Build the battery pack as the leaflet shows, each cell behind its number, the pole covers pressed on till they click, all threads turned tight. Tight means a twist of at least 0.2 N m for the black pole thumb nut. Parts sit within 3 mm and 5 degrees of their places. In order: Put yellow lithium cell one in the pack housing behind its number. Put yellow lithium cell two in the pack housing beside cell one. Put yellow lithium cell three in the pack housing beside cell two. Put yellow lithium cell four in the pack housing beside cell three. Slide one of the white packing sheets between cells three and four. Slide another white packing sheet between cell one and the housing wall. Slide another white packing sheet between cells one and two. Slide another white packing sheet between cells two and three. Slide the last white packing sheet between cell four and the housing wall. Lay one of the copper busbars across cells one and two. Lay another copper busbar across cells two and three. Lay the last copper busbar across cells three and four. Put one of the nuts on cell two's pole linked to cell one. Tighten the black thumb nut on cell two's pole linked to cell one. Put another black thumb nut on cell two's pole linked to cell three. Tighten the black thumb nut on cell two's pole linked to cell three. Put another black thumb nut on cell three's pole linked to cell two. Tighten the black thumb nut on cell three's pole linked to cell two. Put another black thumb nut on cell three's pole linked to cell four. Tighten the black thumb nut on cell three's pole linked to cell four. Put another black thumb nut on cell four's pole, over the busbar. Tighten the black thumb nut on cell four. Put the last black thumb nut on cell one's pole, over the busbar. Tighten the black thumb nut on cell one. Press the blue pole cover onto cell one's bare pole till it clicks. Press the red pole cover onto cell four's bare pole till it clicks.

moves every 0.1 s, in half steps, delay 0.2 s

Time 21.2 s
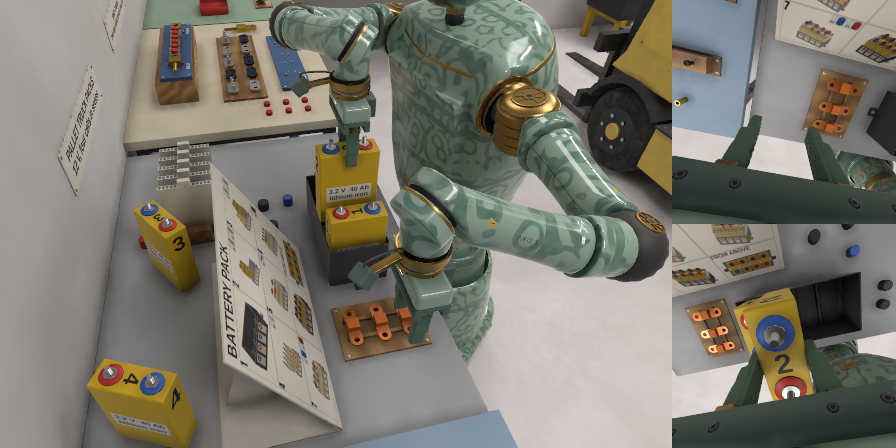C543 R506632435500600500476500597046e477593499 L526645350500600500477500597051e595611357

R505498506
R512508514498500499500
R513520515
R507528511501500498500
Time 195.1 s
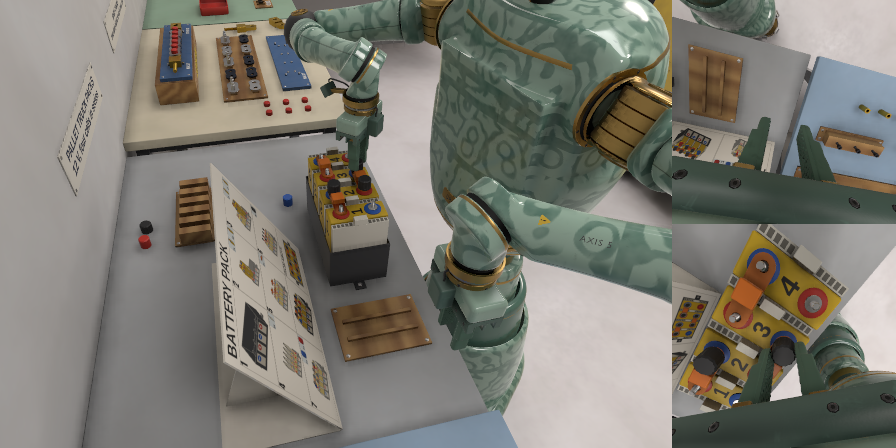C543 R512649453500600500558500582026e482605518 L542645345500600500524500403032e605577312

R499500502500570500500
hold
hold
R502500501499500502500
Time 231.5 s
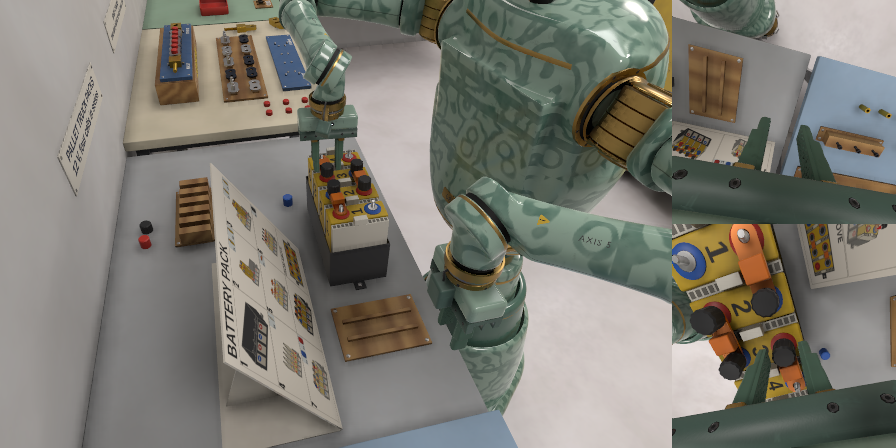C543 R497648449500600500404500472033e480583519 L541645345500600500524500403032e604577312

R501498498502382501500
R500500500500380500500
R500500500500388500500
R500498500502432501500
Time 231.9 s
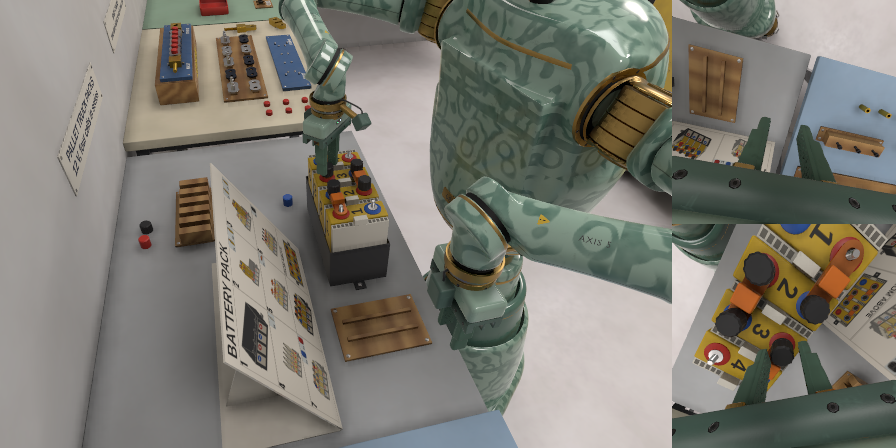C543 R497648448500600500462500408033e480578517 L541645345500600500524500403032e604577312

R502498501500476500500
R500498500500496500500
hold
R502500501500510500467
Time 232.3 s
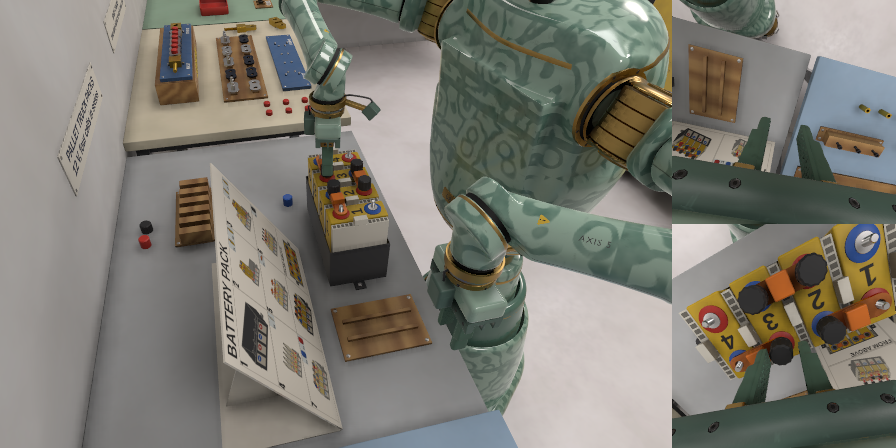C543 R497648448500600500504500400033e481575517 L541645345500600500524500403032e604577312

R502500501500550500500
R501500496498594499500
R500500497498616499500
R500500497497620500500
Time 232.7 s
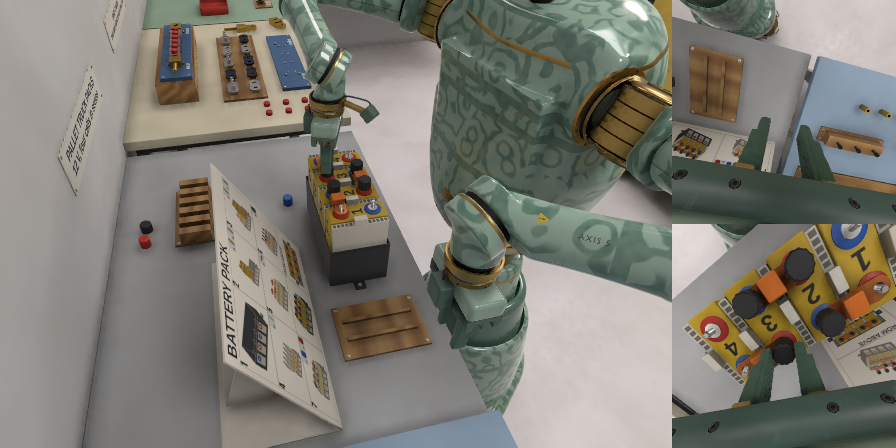C543 R497648449500600501478501402025e480576517 L541645346500600500524500403032e604577312

R500500497497620500500
R501500498497620500500
R502500497497620500500
R502500497497620500500
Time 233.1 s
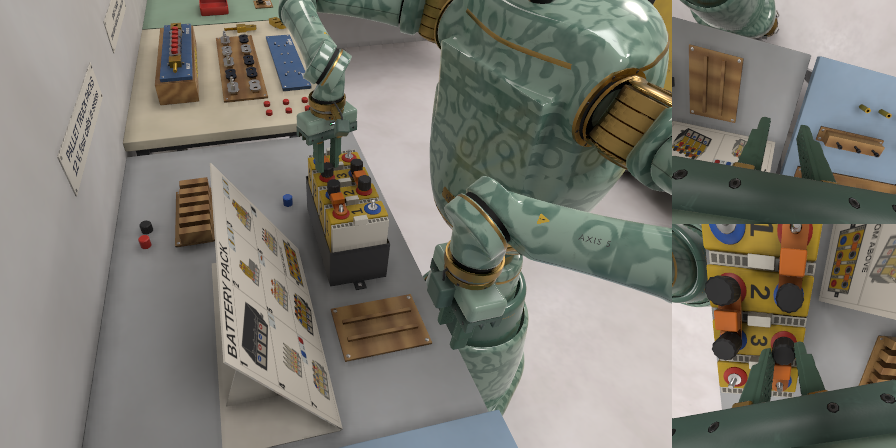C543 R497648449500600501416501446025e480581518 L541645345500600500524500403032e605577312

R502500497497620500500
R502500497500620500500
R502500497500620500500
R502500497497620500500
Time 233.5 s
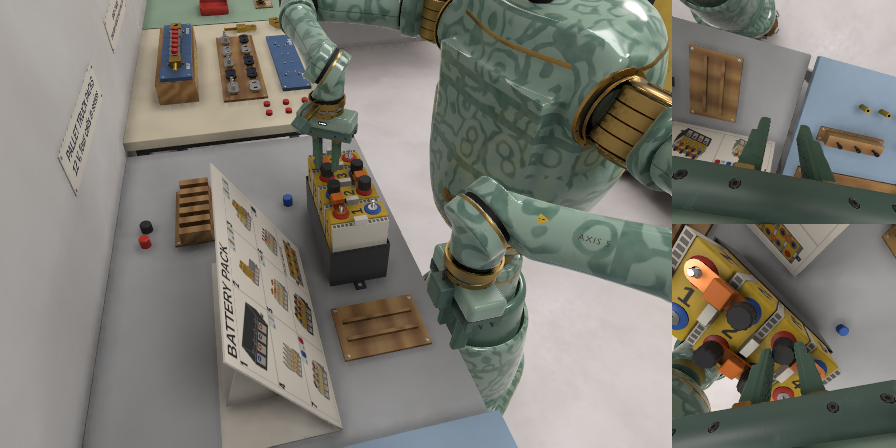C543 R497648449500600500410500543025e480587519 L541645345500600500524500403032e604577312

R502500497497620500500
R502500497498618499500
R502500497498618499500
R502500497497620500500
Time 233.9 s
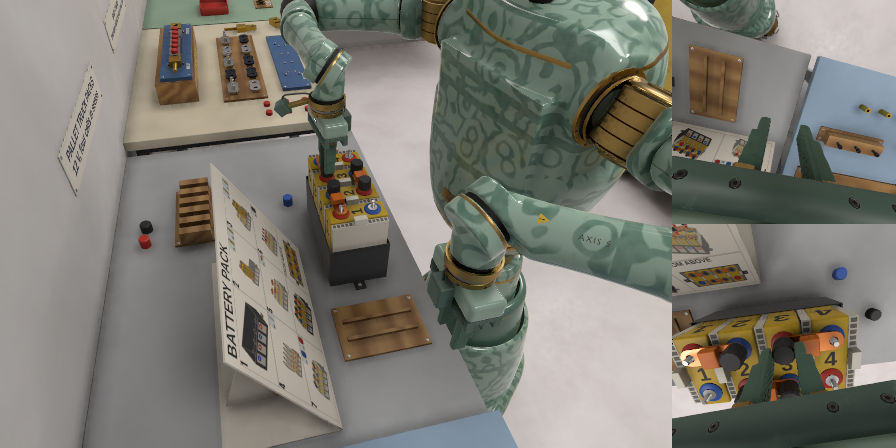C543 R497648449500600501477499597025e480593519 L541645345500600500524500403032e605577312

R502500497497622500500
R501500498498622499500
R500500497500622500500
R500500500500618500500
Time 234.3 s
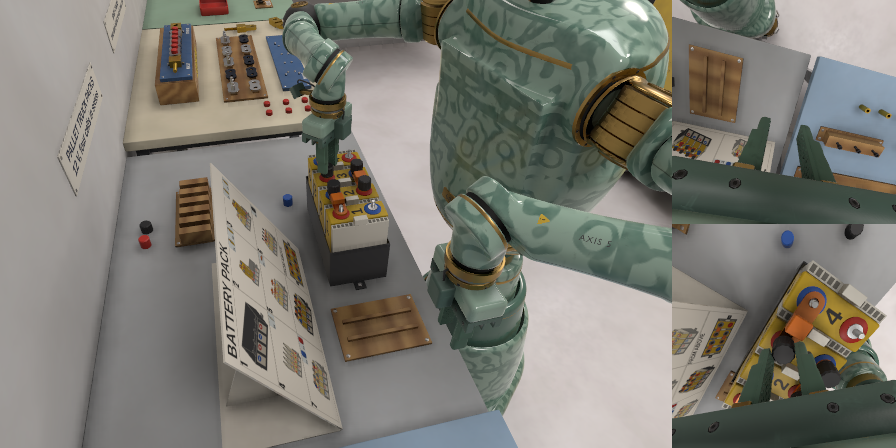C543 R497648449500600500561500580026e481600519 L542645345500600500524500403032e605577312

R500500500500594500500
R500500500500564500500
R502500501500534500500
R502500501
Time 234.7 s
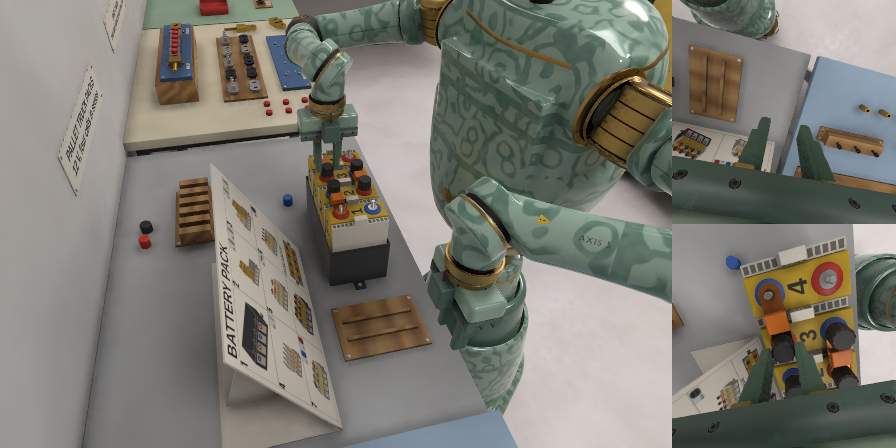C543 R497648448500600500599500517026e482607518 L541645345500600500524500403032e605577312

hold
R502500501500502500500
R502500501500506500500
R502500501500524500500
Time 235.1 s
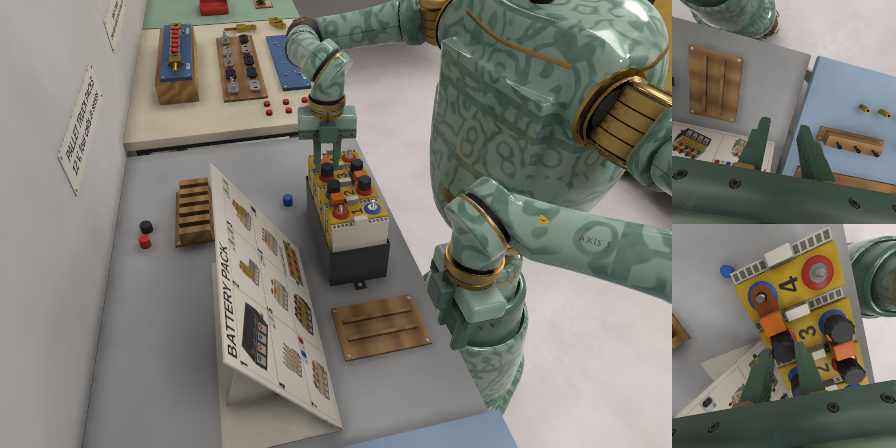C543 R497648448500600500600500508025e483608518 L541645345500600500524500403032e605577312

R502500501500538500500
R502500501500528500500
R502500501500512500500
hold
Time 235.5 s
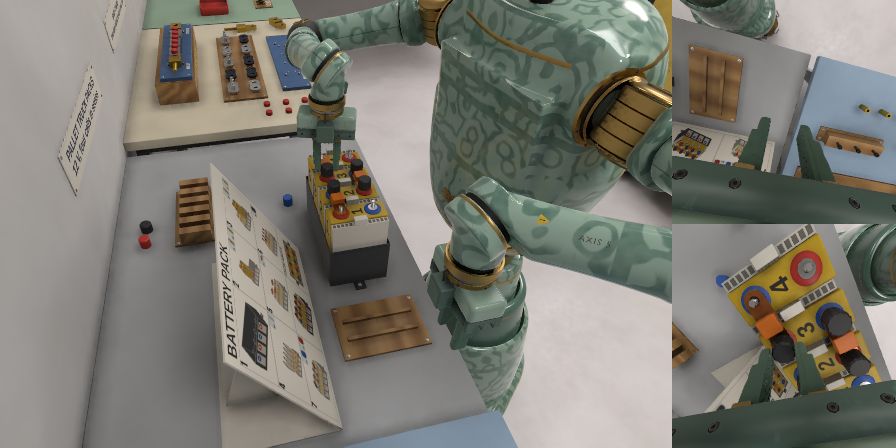C543 R497648448500600500600500491025e483609518 L541645345500600500524500403032e604577312

hold
R502500501500502500511
hold
hold
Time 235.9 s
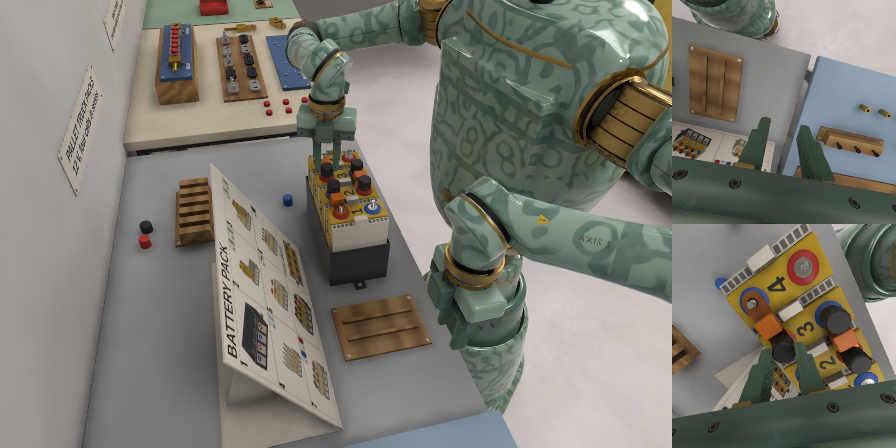C543 R497648449500600500599500489028e483609518 L541645345500600500524500403032e604577312

hold
R502488501500498500500
R501466506500492500500
R496460518500472500500
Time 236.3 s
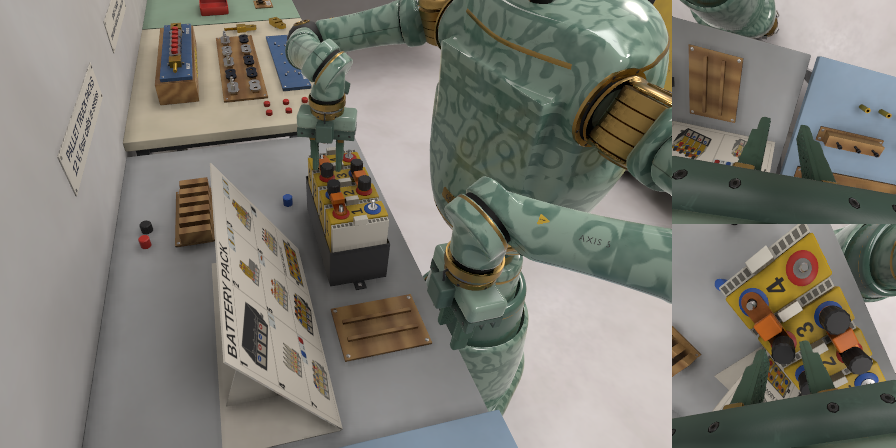C543 R497648449500600500599500488036e483609518 L541645345500600500524500403032e604577312

R491474534500444500500
R487490548500420500500
R484498559500406500500
R484502562500398500500
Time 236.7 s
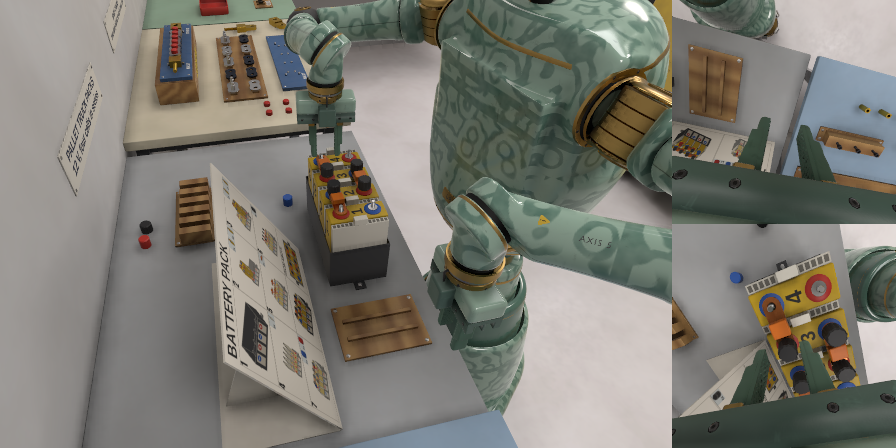C543 R496642452500600500599500511036e483603522 L541645345500600500524500403032e605577312

R486506563502396501500
R484506562502396501500
R484508562500394500500
R483512563500396500500
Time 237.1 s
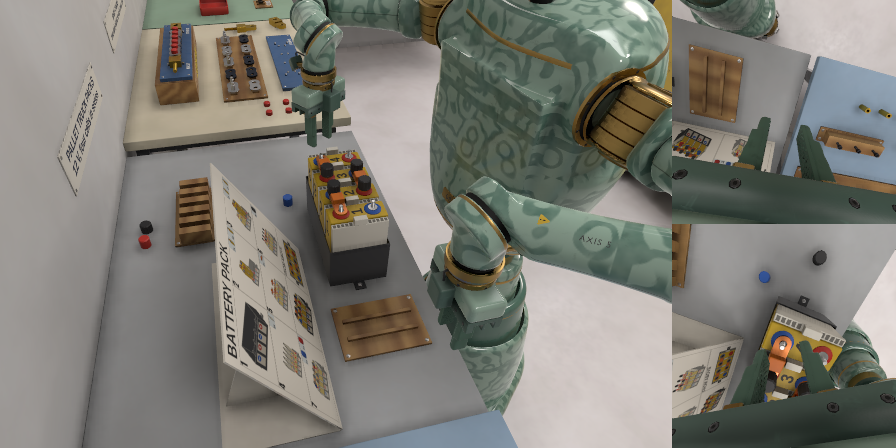C543 R492643467500600500558500581036e488596537 L541645345500600500524500403032e605577312

R484516562502398501500
R488524554502408501500
R491536544502428501500
R496560540502434501500
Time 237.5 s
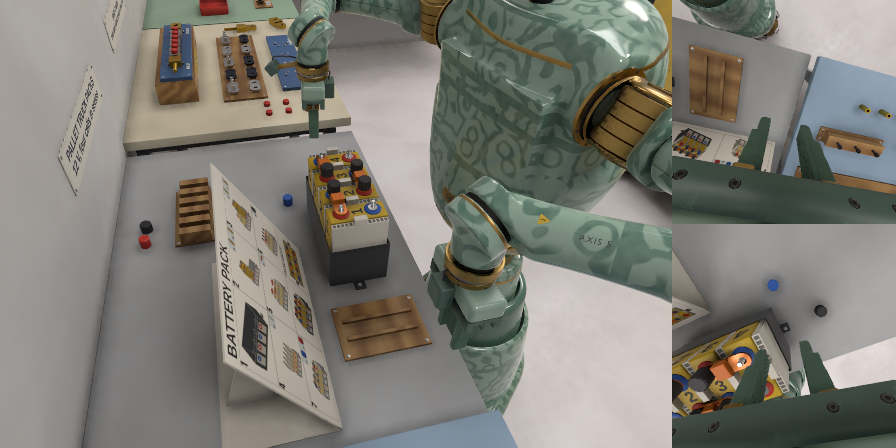C543 R488646480500600500485500599036e497592551 L541645345500600500524500403032e605577312

R504590547500424500500
R511608554500414500500
R513612558500412503500
R513598551500420503500
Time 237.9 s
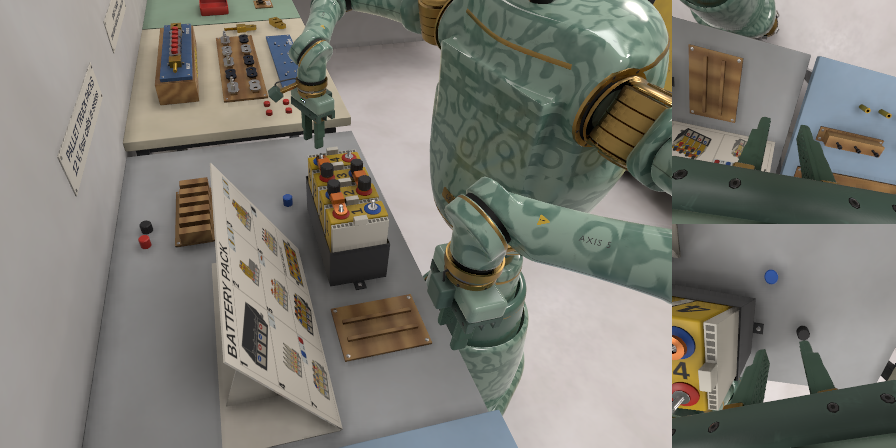C543 R488662490501600500434500575036e504593558 L541645345500600500524500403032e605577312

R512574540502438501500
R509546525500462500500
R503520510500484500500
hold
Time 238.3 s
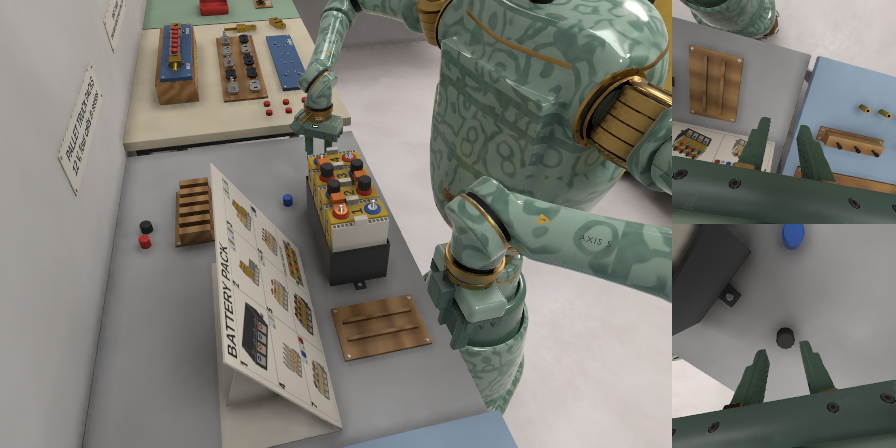C543 R491681500500600500405500531036e510596563 L541645345500600500524500403032e605577312

R500498500
hold
R500510500
R500530497
R501542496
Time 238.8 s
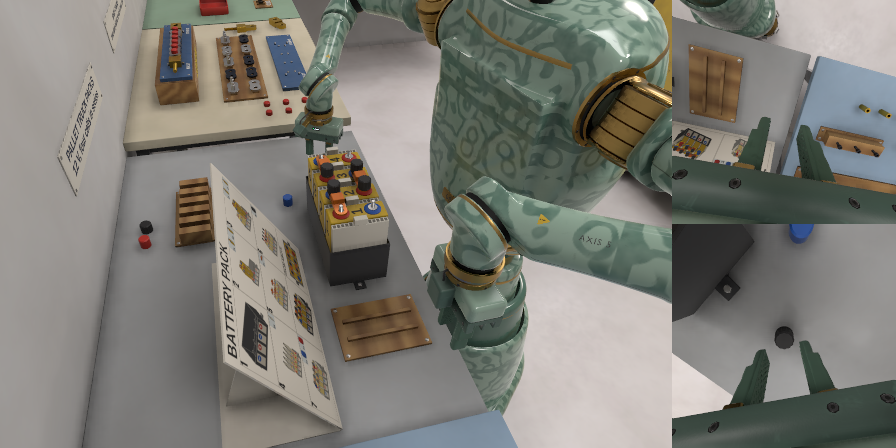C543 R491683501500600500404500528036e511596563 L541645345500600500524500403032e604577312

R501542498
R502530501
R502514501
hold
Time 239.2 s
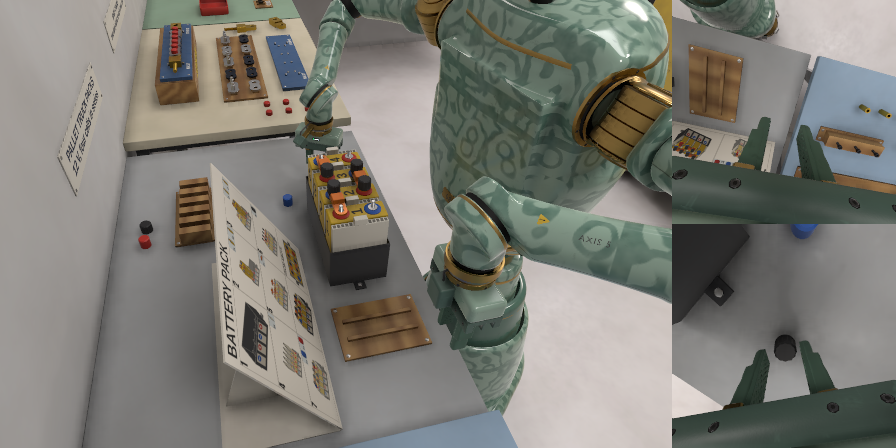C543 R491690500500600500404500528036e508600561 L541645345500600500524500403032e604577312

hold
R500498500500500500464
hold
hold
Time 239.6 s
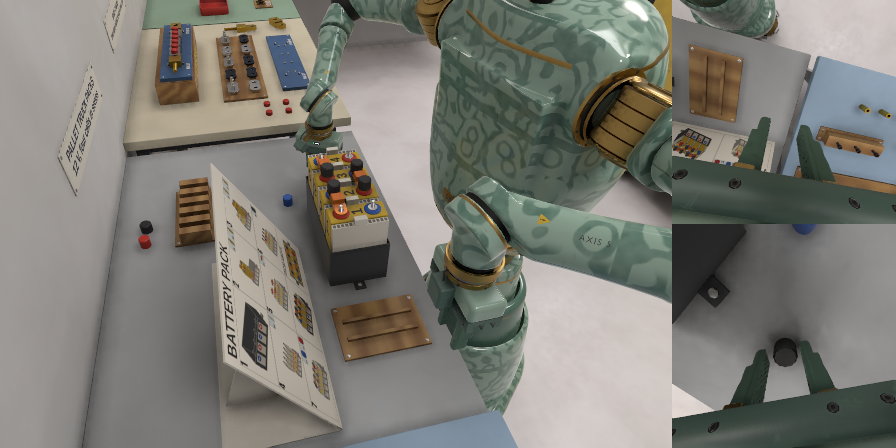C543 R491692500500600500404500528035e508600560 L541645345500600500524500403032e604577312

hold
R501494498
R501466496500494500500
R499436492500484500500
R498416483500466500500
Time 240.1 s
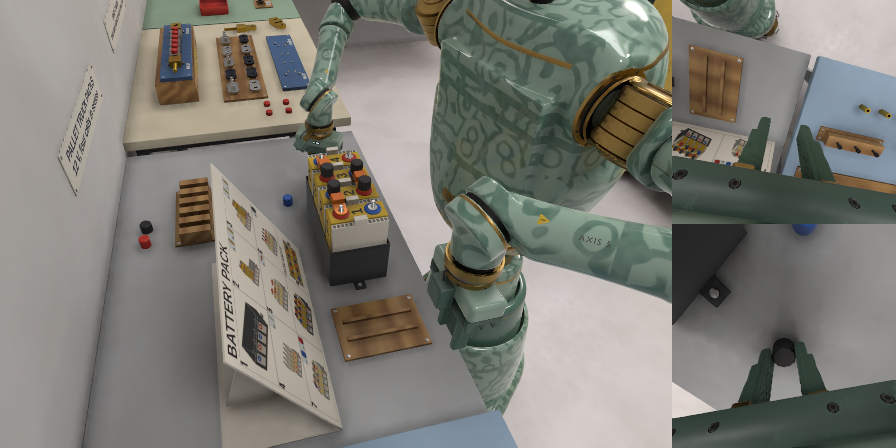C543 R491691500500600500404500527026e508600560 L541645345500600500524500403032e604577312

R497406472500448500500
R494402459501424498500e480472489
R491400450501402498500e467476477
R491398444501394498500e461478469
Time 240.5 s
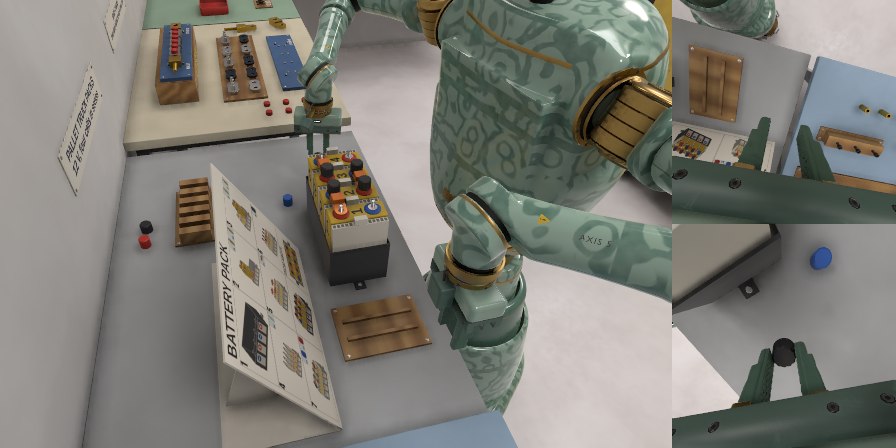C543 R490675496499600500400499504026e509595562 L542645345500600500524500403032e604577312

R493400444501392498500e457476464
R498408445500392500500e459470462
R508420445500394500500
R513444444500394500500
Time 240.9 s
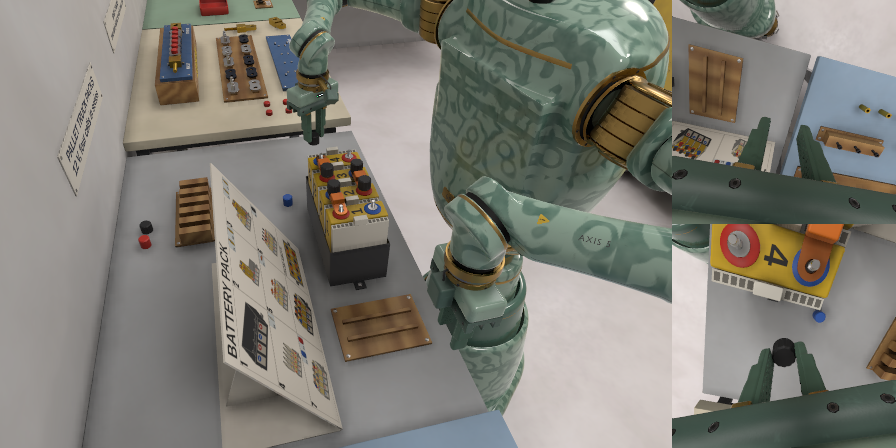C543 R488651484500600500432500426026e502590556 L541645345500600500524500403032e604577312

R515470446500392500500
R514488447500392500500
R515496448502396501500
R515500456502410501500
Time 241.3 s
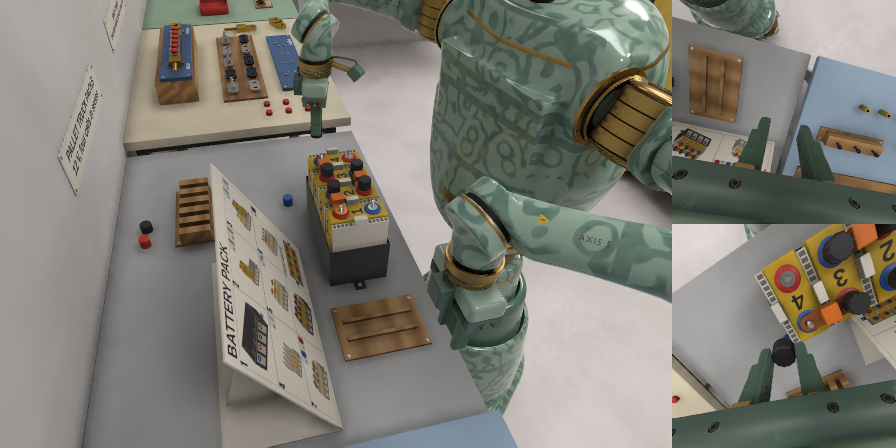C543 R491641472500600500507500400026e493584546 L541645345500600500524500403032e604577312

R510500465500430500500
R506502482498460499500
hold
hold
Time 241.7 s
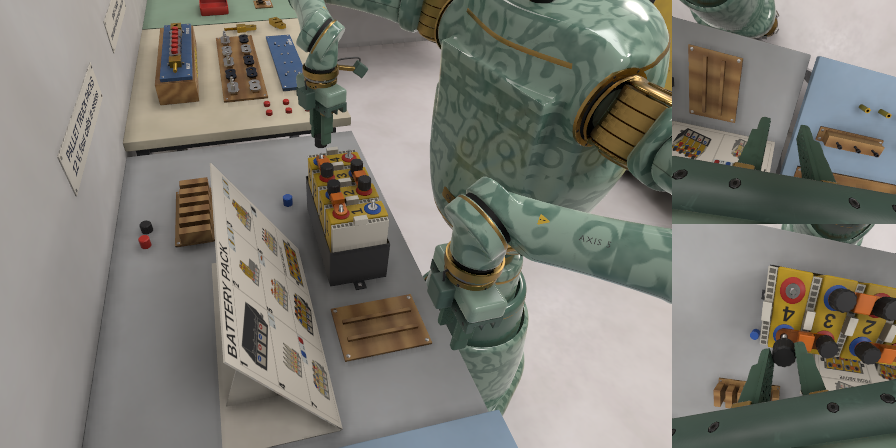C543 R493641463500600500563500422026e487581536 L541645345500600500524500403032e604577312

hold
R500518500
R497534500
R497536500
